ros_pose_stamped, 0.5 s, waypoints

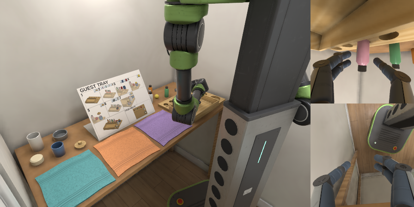R 167 -297 -13, 0 0 -100, -34 94 0, 55, tips 0 -37 146, 12 36 147, -12 36 147. L 561 -76 70, 80 -24 -54, 31 95 3, 52, tips 0 35 146, 12 -34 146, -12 -34 147. Base. Camera -519 574 677, 81 -32 -50, -38 -93 -2
right_pose: {position: {x: 0.1674, y: -0.2972, z: -0.0128}, orientation: {x: 0.174, y: -0.985, z: -0.001, w: 0.000}}
right_gripper: {position: 0.0552}
right_thumb: {thumb_x: 0.0000, thumb_y: -0.0367, thumb_z: 0.1457}
right_index: {index_x: 0.0115, index_y: 0.0356, index_z: 0.1466}
right_middle: {middle_x: -0.0115, middle_y: 0.0356, middle_z: 0.1466}
left_pose: {position: {x: 0.5611, y: -0.0758, z: 0.0699}, orientation: {x: 0.143, y: 0.867, z: -0.062, w: 0.474}}
left_gripper: {position: 0.0525}
left_thumb: {thumb_x: 0.0000, thumb_y: 0.0354, thumb_z: 0.1457}
left_index: {index_x: 0.0115, index_y: -0.0341, index_z: 0.1462}
left_middle: {middle_x: -0.0115, middle_y: -0.0343, middle_z: 0.1466}
base: {forward: 0.0000, left: 0.0000, turn_left: 0.000}

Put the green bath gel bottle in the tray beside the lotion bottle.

right_pose: {position: {x: 0.1674, y: -0.2972, z: -0.0128}, orientation: {x: 0.174, y: -0.985, z: 0.000, w: 0.000}}
right_thumb: {thumb_x: 0.0000, thumb_y: -0.0370, thumb_z: 0.1457}
right_index: {index_x: 0.0115, index_y: 0.0356, index_z: 0.1462}
right_middle: {middle_x: -0.0115, middle_y: 0.0356, middle_z: 0.1462}
left_pose: {position: {x: 0.5626, y: -0.0704, z: 0.1383}, orientation: {x: 0.166, y: 0.875, z: -0.058, w: 0.451}}
left_gripper: {position: 0.0530}
left_thumb: {thumb_x: 0.0000, thumb_y: 0.0350, thumb_z: 0.1458}
left_index: {index_x: 0.0115, index_y: -0.0343, index_z: 0.1462}
left_middle: {middle_x: -0.0115, middle_y: -0.0346, middle_z: 0.1466}
base: {forward: 0.0000, left: 0.0001, turn_left: 0.000}
